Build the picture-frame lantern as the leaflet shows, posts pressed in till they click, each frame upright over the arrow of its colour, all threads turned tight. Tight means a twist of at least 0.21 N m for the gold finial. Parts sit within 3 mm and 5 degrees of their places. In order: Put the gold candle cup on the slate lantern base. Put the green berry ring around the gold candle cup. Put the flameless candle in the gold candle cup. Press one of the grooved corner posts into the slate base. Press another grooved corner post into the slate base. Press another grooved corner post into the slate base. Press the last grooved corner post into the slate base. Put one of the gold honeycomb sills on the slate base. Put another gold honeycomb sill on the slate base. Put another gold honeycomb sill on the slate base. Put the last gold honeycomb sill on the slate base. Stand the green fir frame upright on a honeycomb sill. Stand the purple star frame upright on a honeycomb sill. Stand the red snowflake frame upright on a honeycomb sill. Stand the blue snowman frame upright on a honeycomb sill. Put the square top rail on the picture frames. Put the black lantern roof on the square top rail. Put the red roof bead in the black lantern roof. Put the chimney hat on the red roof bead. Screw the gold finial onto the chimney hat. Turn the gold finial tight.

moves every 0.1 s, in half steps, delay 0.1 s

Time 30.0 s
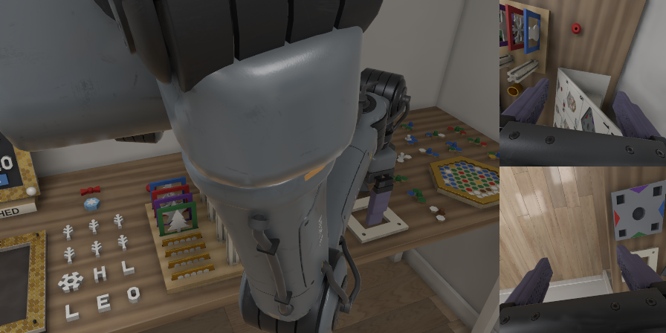C534 R553625406500600500463500593094e516588326 L449631516500600500463500593094e452592427

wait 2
Re511498496
Re520498496
Re520498498
Re520496498
hold
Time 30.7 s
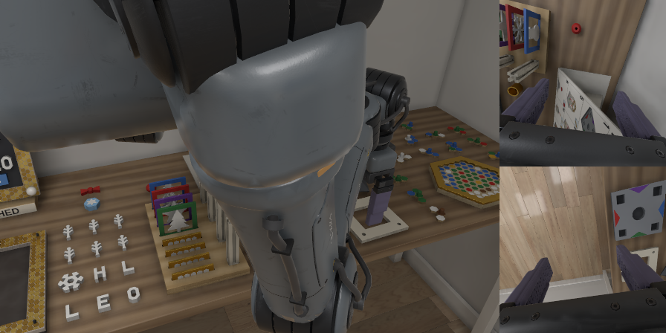C534 R553625406500600500463500593094e520588325 L449631516500600500463500593094e452592427

hold
hold
B500500501
B502498505
B504495512
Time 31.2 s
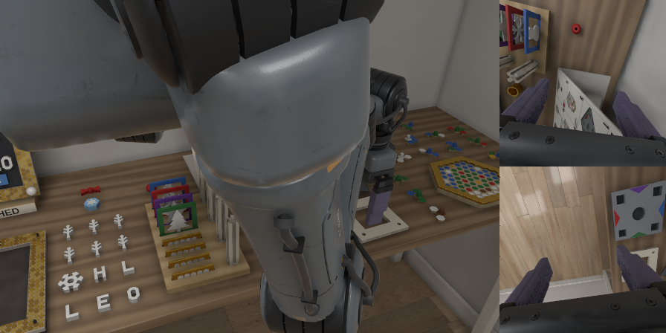C534 R553625407500600500462500593094e521587326 L448630516500600500462500592094e452592427

B505493519
B507491525
B509489531
B511487538
B513485543
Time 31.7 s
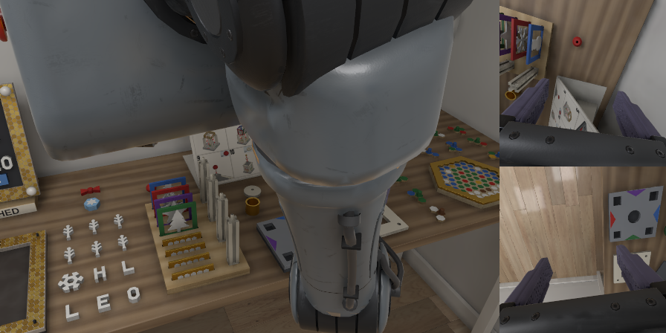C534 R553625412500600500452500588094e530587328 L438630510500600500452500588094e451592422

B515482549
B516481554
B518479559
B519478563
B521477567
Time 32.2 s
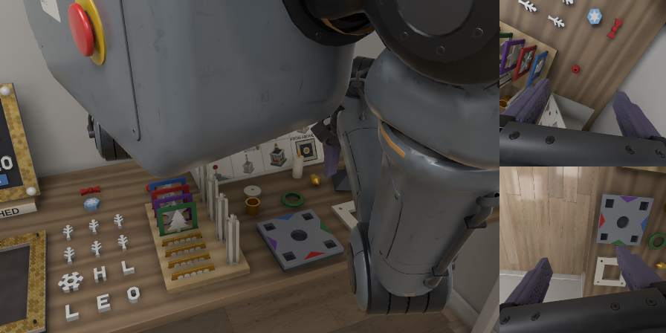C534 R552625423500600500435500576094e548587336 L419630493500600500435500576094e450592410

B522475571
B523474574
B523474576
B524473579
B525472581
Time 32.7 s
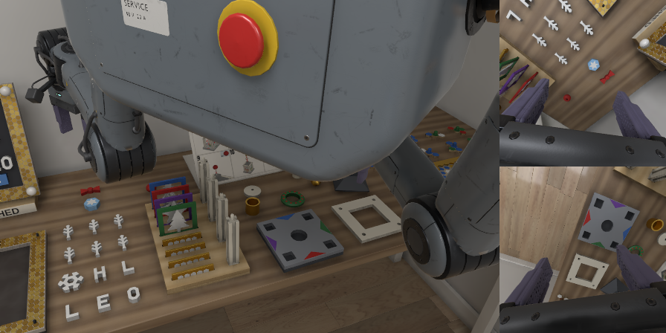C534 R548625435500600500417500556094e564587348 L401630469500600500417500556094e452592398

B526472582
B526472582
B526472582
B525472582
B525472581
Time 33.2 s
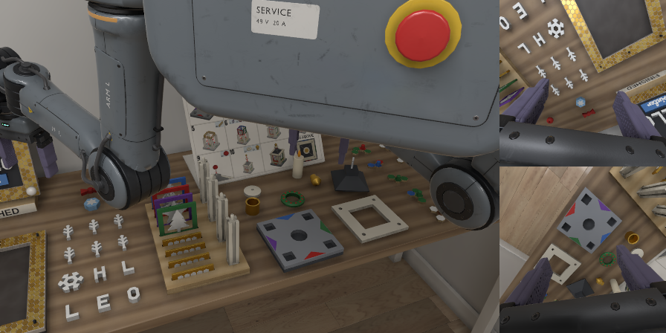C534 R537625450500600500403500524094e584587376 L388631430500600500403500524094e461592380

B524472579
B524473577
B523474575
B522475572
B521476569
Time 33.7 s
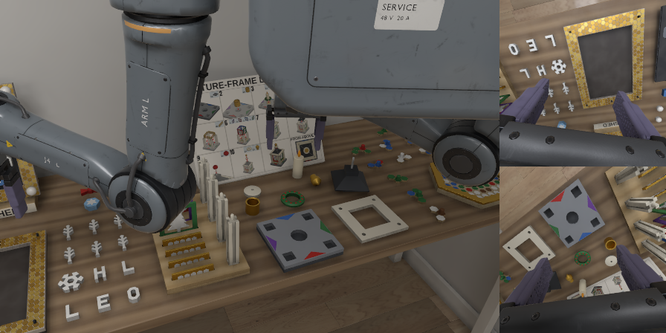C534 R525625458500600500400500495094e591587401 L388630396500600500400500495094e473592370

B520478565
B518479560
B517481555
B515482550
B513484545
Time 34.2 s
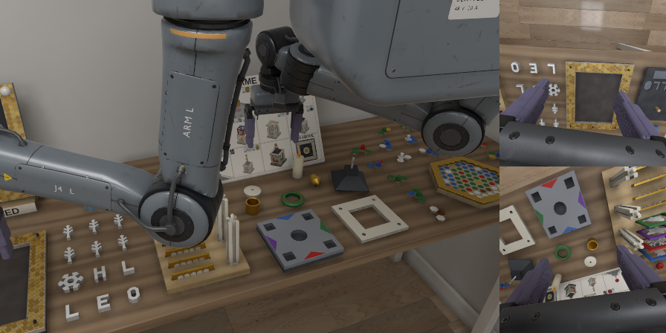C534 R515625462500600500403500474094e592587418 L394631372500600500403500474094e481592365

B512486539
B510488533
B508490527
B506493521
B504495515
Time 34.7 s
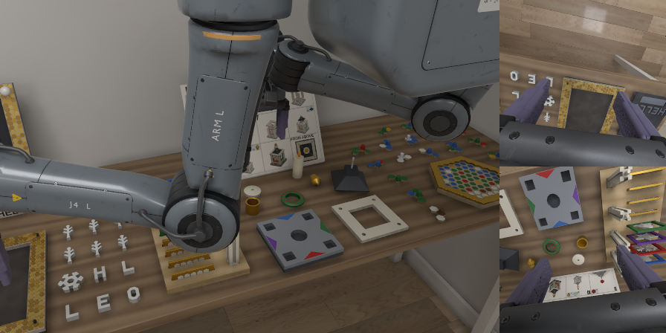C534 R509625463500600500408500461094e590587431 L400631358500600500408500461094e489592362

B502497508
hold
hold
hold
hold
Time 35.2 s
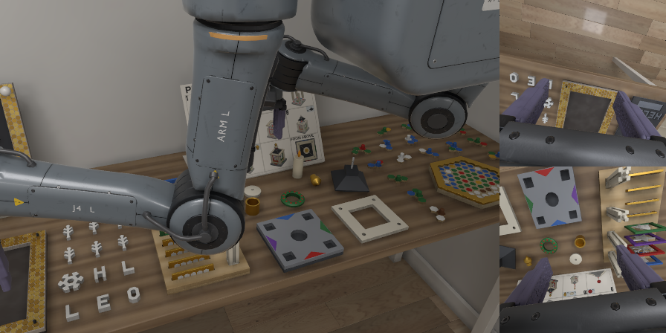C534 R507625463500600500409500459094e589587433 L401631356500600500409500459094e490592362

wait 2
L497498505
L495498512
L493496517499502502500
L492494521497502503500
L490494528497502503500e497500505
L488492535497504503500e495500510
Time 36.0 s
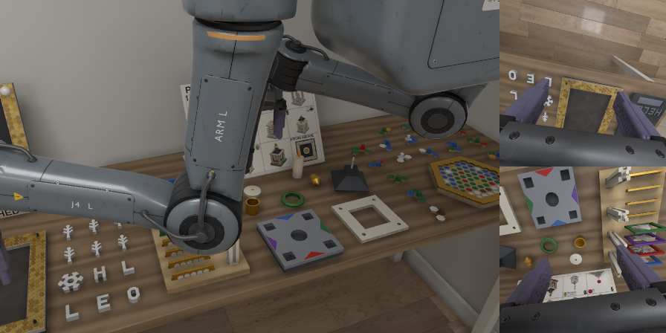C534 R508625463500600500409500459094e589587433 L399629360498600498408498460094e489592362

L488490543497504505500e494500506
L486488548496504507500e493498504
L485488553496506507500e491498505
L487486559496506507500e490498507
L489486566496506507500e490498507
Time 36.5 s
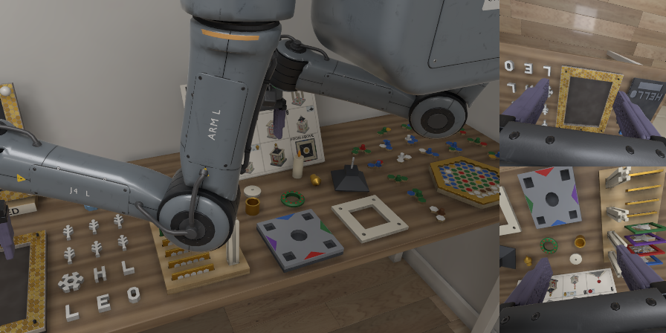C534 R507625463500600500409500459094e589587433 L396626373493600494407491465094e487592363

L491484572497506509500e490498507
L494484577497506511500e490500507
L499482584500508513500e490498507
L502482589500508513500e488498510
L507482592500508513500e486498510
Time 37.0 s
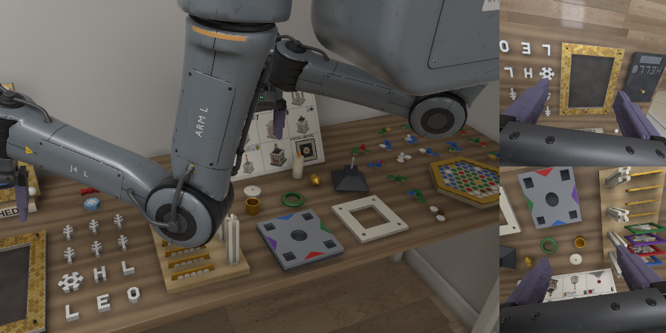C534 R508625463500600500409500459094e589587433 L394622395482598492406480472094e483591365

L517482595500510515500e488498510
L524482597503512516500e488496510
L531484599505512515500e488496510
L541486600505512515500e486496510
L550488602507512515500e486498510
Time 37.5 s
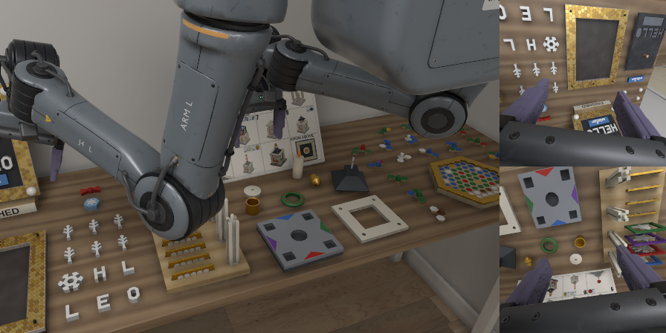C534 R507625463500600500409500459094e589587433 L400617422467594496408467481094e479590367

L556488606512514513500e485496511
L562482625523520514500e479492513
L563468650539526511500e465488515
L559456660549530504500e455484518
L557446650553530496500e453480518
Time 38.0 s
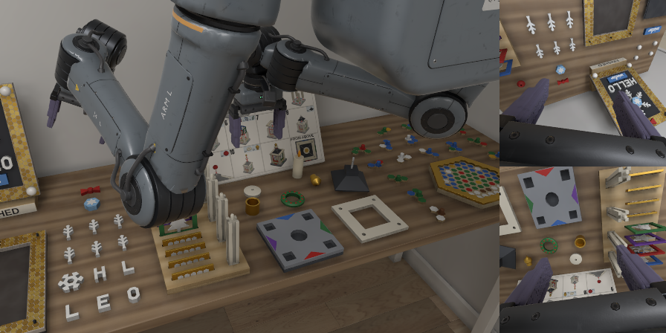C534 R508625463500600500409500459094e589587433 L416611457456587524410458489094e470587370

L558440635551532490500e455480516
L569436621548534485500e455476516
L579434608544536480500e452472513
L588438590541538477500e450470509
L596442573536538474500e450470507
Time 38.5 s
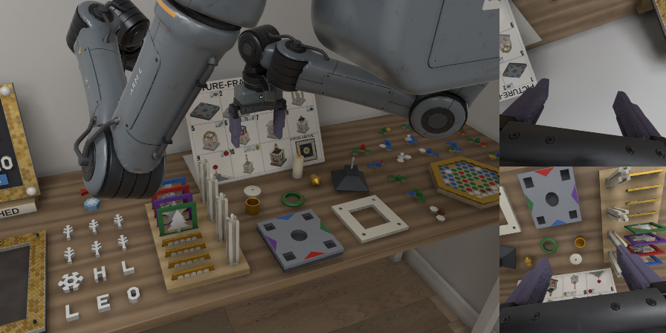C534 R507625463500600500409500459094e589587433 L435594491481570569404471502094e457580374

L602444554530540470500e452468508
L605448535524542468500e452464506
L605454514517544466500e453462504
L601458496510542464500e455460503
L594462479505542461500e456458501
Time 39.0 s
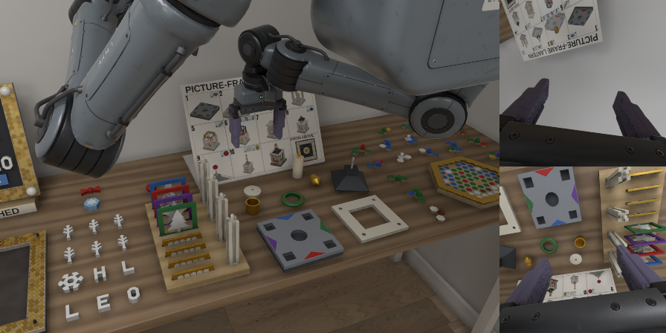C534 R507625463500600500409500459094e589587433 L461583502524553581405494532094e447572375

L587466463498542459500e458458498
L578468449492542459500e458456500
L573466438486542460500e459452502
L571460438479542467500e459446517
L566458457481536485500e465444536
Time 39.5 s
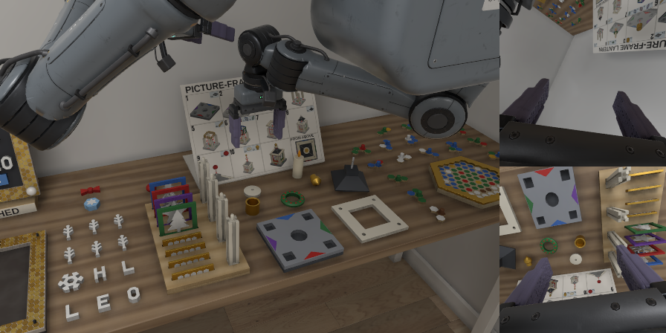C534 R508625463500600500409500459094e589587433 L485574490570539560429529564094e435561375

L556464485487524504500e475446549
L547472502493516517500e483448555
L540478507494512523500e485446555
L531482505495510525500e487442552
L524486503496508526500e491446547
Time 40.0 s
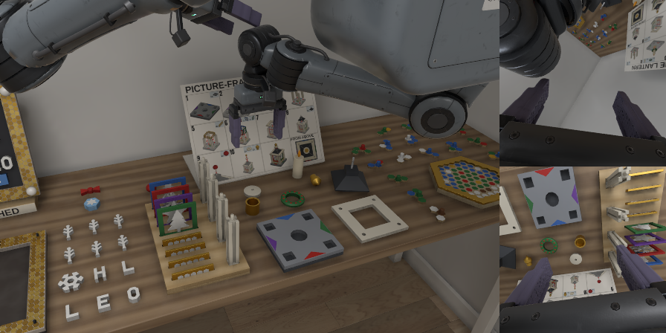C534 R508625463500600500409500459094e589587433 L501566486578551537442535573094e428542391

L516488504498504528500e491444540
L509490501498502528500e492440536
L502492499498502528500e493436531
L498494501498500528500e496438528
L492496500498498528500e497438524
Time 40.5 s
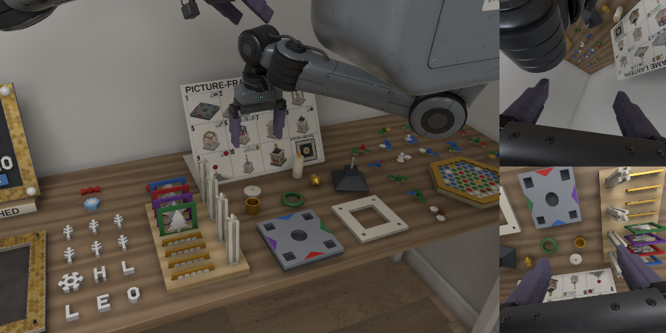C534 R507625463500600500409500459094e589587433 L504563486564569533437523574094e426529399

L487498498497498526500e498438520
L482500495497496526500e501442518
L480502496497496526500e503442516
L477504494497494524500e504446511
L472506492497492524500e505446511
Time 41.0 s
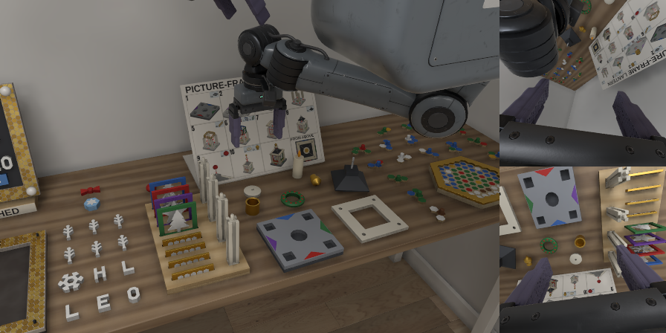C534 R507625463500600500409500459094e589587433 L500563485542585533431506572094e426510405

L468506491495492525500e505444509
L465508488494492523500e506452506
L461514481491490519500e504456501
L456520472486488517500e503458497
L455528462482486516500e503466497
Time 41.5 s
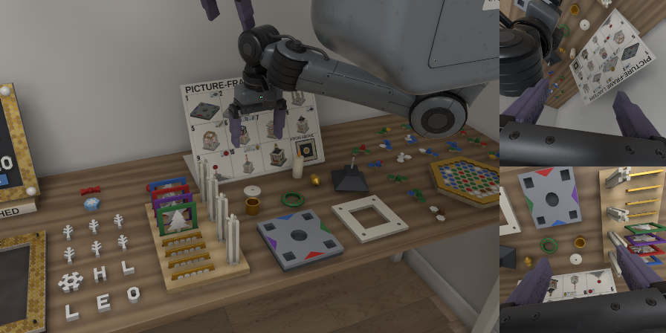C534 R507625463500600500409500459094e589587433 L490566481520593530424496565094e427497406

L457530457481486512500e503470495
L457528455480486510500e503476495
L459526454480486510500e500480494
L464524457481486508500e500484494
L467518460483486507500e501486496
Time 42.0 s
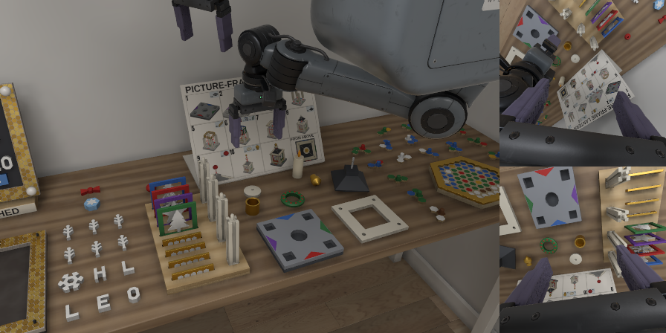C534 R508625463500600500409500459094e589588433 L478574469507599514416498555094e427490404

L472516465485488507500e501488498
L476512470487490506500e501488498
L479510473489492505500e501492498
L483506480492492502500e501494498
L490504486494494502500e499492496
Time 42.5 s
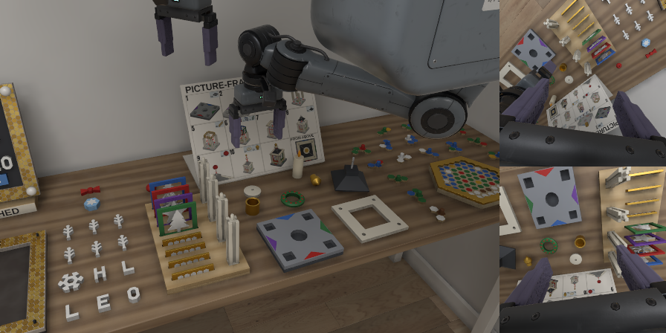C534 R507625463500600500409500459094e589588433 L471577460501600502411500546094e427488403

L493504492
L496502495498500501500
L499500498
hold
hold
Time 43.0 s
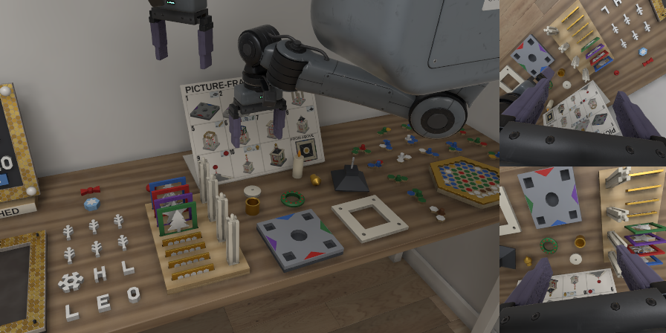C534 R507625463500600500409500459094e589587433 L470578458500600500410500544094e427487403

hold
hold
R498496507504502501500
R495490516509502503500
R491482526515504508500
R489472533520506511500
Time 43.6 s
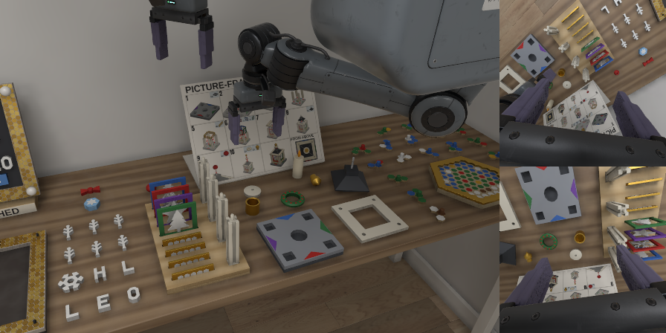C534 R506623466497600507408500461094e591587436 L470578458500600500410500544094e427487403

R486464538525506513500e520496531
R479456542531508520500e526496536
R477448541532508524500e531492545
R476438537532506528500e533486553
R475432527531504534500e538482557
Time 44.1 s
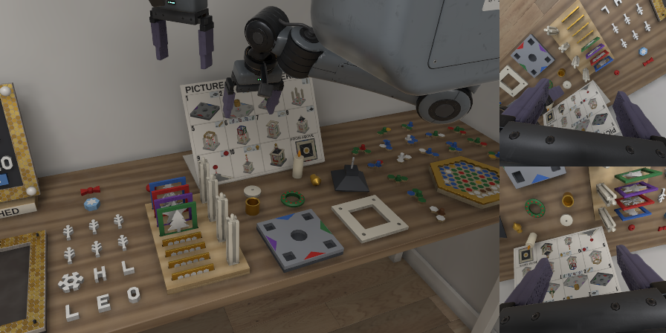C534 R501609477479591535406491467094e597585448 L470578458500600500410500544094e427487403

R475430514529502539500e544478562
R477428499525498540500e547472565
R482428482519492542500
R487432464512486545500
R493438444507476542500e555446571
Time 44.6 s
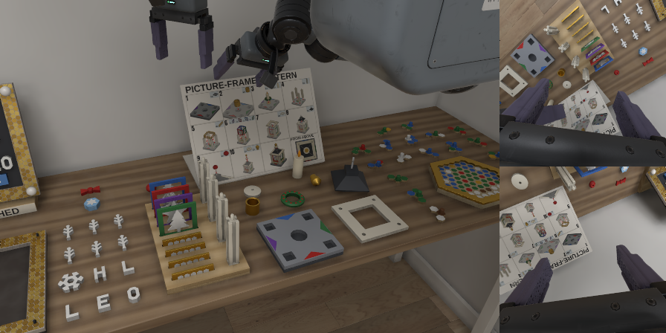C534 R495590474445567550417463458094e610576466 L470578458500600500410500544094e427487402

R496452432508462533500e553430578
R503474434514450517500e543424573
R509500441518444499500e530424562
R521522454521442487500e521420556
R538538465518446478500e520416552
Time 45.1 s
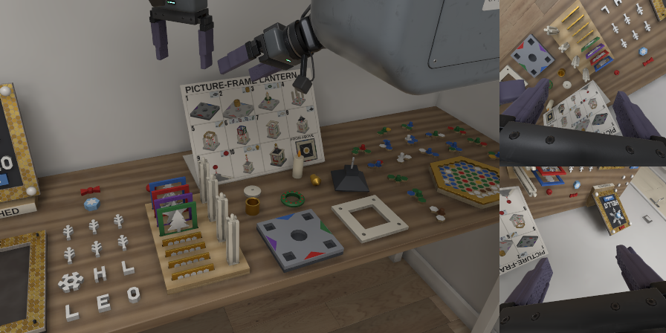C534 R497585458420555526449463422094e621554486 L470578458500600500410500544094e427487402

R560550477514450471500e520414544
R579556492512456465500e524412539
R598560506509462460500e526414532
R610554518505470456500e524414524
R620548530504478453500e523418520
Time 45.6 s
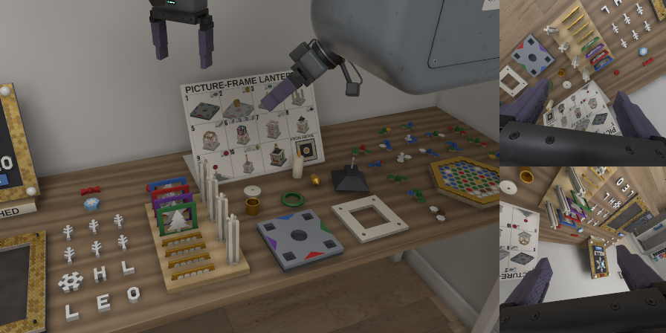C534 R521599456437578503475483405094e628531496 L470578458500600500410500544094e427487402

R624538537502484453500e520424511
R625528539500490454500e523432508
R624518542501494456500e520436502
R617508539502498458500e518442503
R607498536501502462500e516450499
